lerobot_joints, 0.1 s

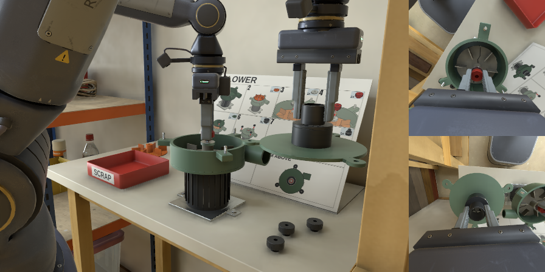R joints 25 18 26 81 -28 83 -9, 468 -339 227, 0 0 -100, -20 98 0, 35. L joints -38 52 5 66 -19 77 -4, 472 -111 160, 0 0 -100, 80 60 0, 25. Torso joints 452. Base. Camera -8 -564 304, 70 68 -23, 69 -72 0
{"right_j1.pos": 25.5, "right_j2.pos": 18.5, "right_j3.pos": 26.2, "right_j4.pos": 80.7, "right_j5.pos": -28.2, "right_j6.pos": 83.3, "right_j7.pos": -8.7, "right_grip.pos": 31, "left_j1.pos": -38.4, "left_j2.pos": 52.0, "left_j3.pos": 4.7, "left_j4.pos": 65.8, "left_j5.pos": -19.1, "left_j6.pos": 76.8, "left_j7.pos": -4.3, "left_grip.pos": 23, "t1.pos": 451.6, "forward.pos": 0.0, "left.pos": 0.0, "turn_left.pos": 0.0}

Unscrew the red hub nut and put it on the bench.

{"right_j1.pos": 25.5, "right_j2.pos": 18.5, "right_j3.pos": 26.2, "right_j4.pos": 80.5, "right_j5.pos": -28.2, "right_j6.pos": 83.4, "right_j7.pos": -8.8, "right_grip.pos": 23, "left_j1.pos": -41.6, "left_j2.pos": 52.2, "left_j3.pos": -1.4, "left_j4.pos": 65.3, "left_j5.pos": -14.3, "left_j6.pos": 76.3, "left_j7.pos": 21.1, "left_grip.pos": 0, "t1.pos": 451.7, "forward.pos": 0.0, "left.pos": -0.1, "turn_left.pos": 0.0}
